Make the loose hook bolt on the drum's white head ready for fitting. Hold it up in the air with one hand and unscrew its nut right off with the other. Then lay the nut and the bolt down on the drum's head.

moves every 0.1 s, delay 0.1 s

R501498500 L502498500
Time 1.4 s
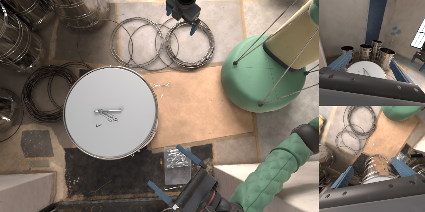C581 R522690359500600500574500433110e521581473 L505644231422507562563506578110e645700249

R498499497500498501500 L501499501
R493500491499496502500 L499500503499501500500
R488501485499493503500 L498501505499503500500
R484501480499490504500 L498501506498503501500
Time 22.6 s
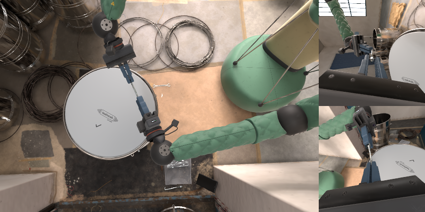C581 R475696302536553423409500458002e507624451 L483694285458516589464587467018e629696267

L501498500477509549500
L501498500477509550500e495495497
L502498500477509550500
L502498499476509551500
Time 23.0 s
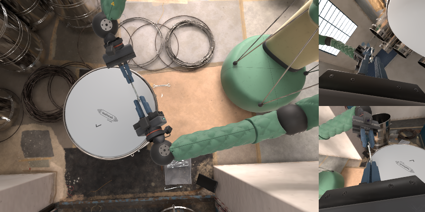C581 R475696301536553423409500458002e507624452 L483694285458516589414525455018e629696266

L501498500476509551500
L501498501476509551500
L501498501477509550500
L502498500476509550500
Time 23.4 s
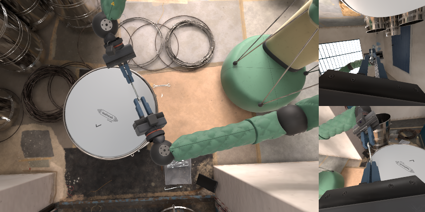C581 R475696301536553423409500458002e507624452 L483694285458516589416455469018e629696266

L501498500476509550500
L501498500476509551500
L501498500479509546488
hold
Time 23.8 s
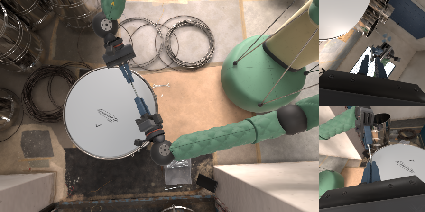C581 R475696301536553423409500458002e507624452 L483694285458517589478403508018e628696267

L502498500501500499500e495493497
L502498500512495474500
L502498500519492458500
L501498500523491451500
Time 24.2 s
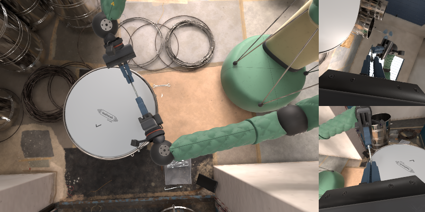C581 R475696301536553423409500458002e507624451 L483694285458517589466406502011e629696266

L501498500524491451500
L501498500524491449500
L502498500524491449500
L502498500523491450500e495494497
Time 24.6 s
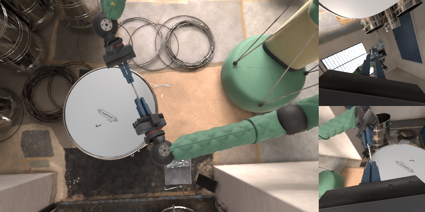C581 R475696301536553423409500458002e507624451 L483694285458516589415459468011e628696267

L502498500523491451500
L501497500524491449500
L501498500524491450500
L501498500523491450500
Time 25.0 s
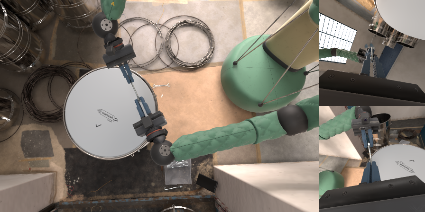C581 R475696301536553423409500458002e507624452 L483694285458516589419538455011e629696266

L502498500523491450500
L502498500523491451500e494494498
L502498500524491450500
L501498500524491451500
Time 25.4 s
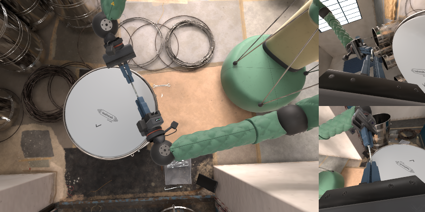C581 R475696301536553423409500458002e507624451 L483694285458517589476593471011e629696266

L501498500524491450500
L501498500524491449500
L502498500524491450500
L502498500523491450500e496495498
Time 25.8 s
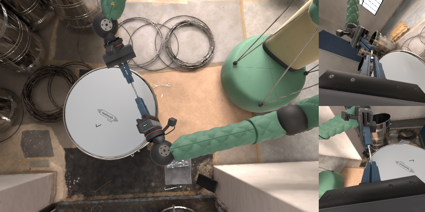C581 R475696301536553423409500458002e507624451 L483694285458517589541591502011e628695266

L502498500524490449500
L501497500523491451500
L501498500523491451500
L501498500523491450500
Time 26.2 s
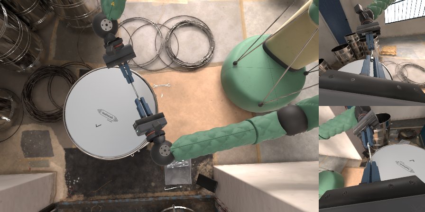C581 R475696301536553423409500458002e507624452 L483694285458516589590524537011e628696266

L502498500524491449500e495494498
L502498500524491450500
L502498500524490450500
L501498500523491451500
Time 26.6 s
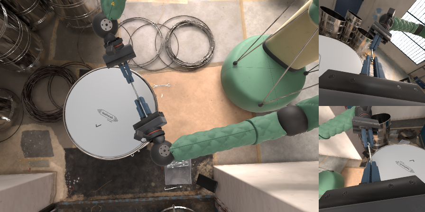C581 R475696301536553423409500458002e507624451 L483694285458516589571444543011e629696266

L501498500521492454500
L501498500513495471500
L502498500505498489500
L502498500501500498500
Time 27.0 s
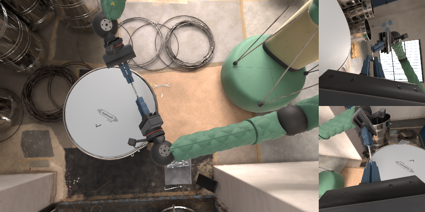C581 R475696302536553423409500458002e507624452 L483694285458517589528409530011e629696266

hold
L501498500500500501510
L501498500498501506508
L502498500494502513500
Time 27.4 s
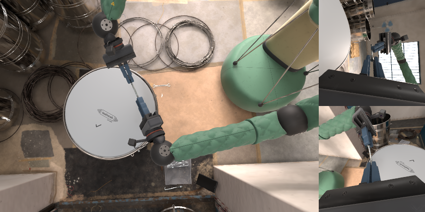C581 R475696301536553423409500458002e507624451 L483694285458516589529409530021e629696266

L502498500487505528500
L501498500480508542500
L501498501477509549500e494493497
L501498501477509551500
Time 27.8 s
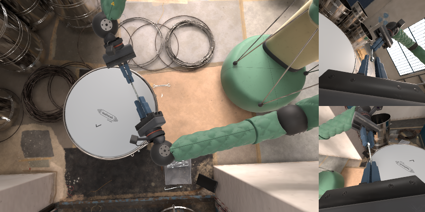C581 R475696302536553423409500458002e507624451 L483694285458516589573448544019e629696266

L502498500477509550500
L501498500476509550500
L501498500476509550500
L501498500477509550500
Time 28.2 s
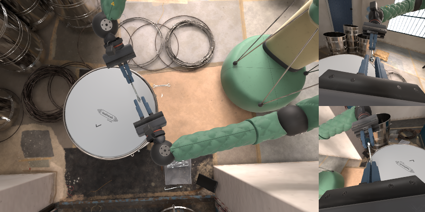C581 R475696301536553423409500458002e507624451 L483694285458517589590517539019e629696266

L502498500477510550500
L502498500476510550500
L501497500477509549500
L501498500477509551500
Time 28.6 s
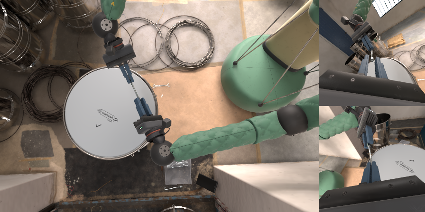C581 R475696301536553423409500458002e507624451 L483694285458517589554583510019e629696266

L501498500477509551500e495495498
L502498500476509551500
L502498500476509550500
L501498501476509550500
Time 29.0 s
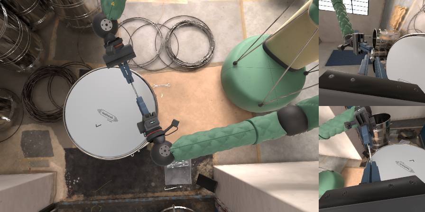C581 R475696301536553423409500458002e507624452 L483694285458516589473591470019e629696266

L501498501477509549500
L501498500476510551500
L501498500476510551500
L501498500477509551500
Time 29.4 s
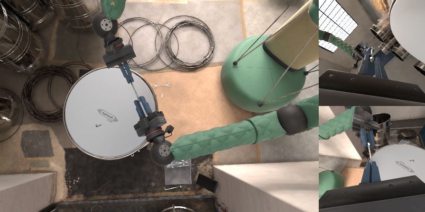C581 R475696301536553423409500458002e507624452 L483694285459516589417534455019e628696266

L502499500477509550500
L502498500476509551500e496494497
L501497500477509549500
L501498500477509550500
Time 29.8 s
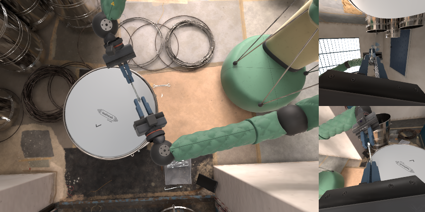C581 R475696301536553423409500458002e507624452 L483694285458516589413464466019e629696266

L501498500477509550500
L502498500477509550500
L502498500477509550500
L501499500479508546488
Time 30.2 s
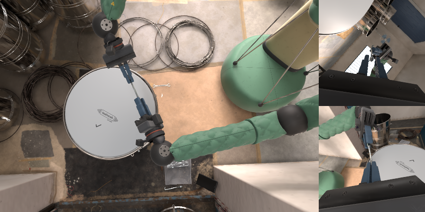C581 R475696301536553423409500458002e507624451 L483694285459516590471405504019e628696267

L501498500
L501498500500499499500
L502498500512495474500
L502498500520492457500e495494497
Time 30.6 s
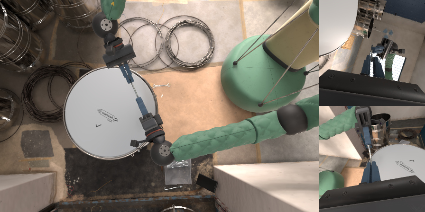C581 R475696301536553423409500458002e507624451 L483694285458516589475403506009e629696267

L501498500523491451500
L501498500523491450500
L502498500523491450500
L502498500524491449500
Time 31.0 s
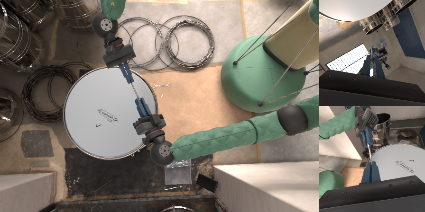C581 R475696301536553423409500458002e507624451 L483694285458517589419449471009e629696266

L501498500524491451500
L501498500524491450500e494495498
L501498500523491449500
L502497500523491450500
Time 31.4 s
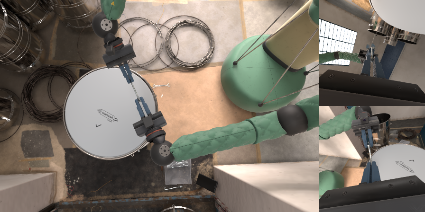C581 R475696301536553423409500458002e507624452 L483694285458517589415529455009e629696266

L502497500523491451500
L502498501524491450500
L501498500524491449500
L501498500524491450500e494493498
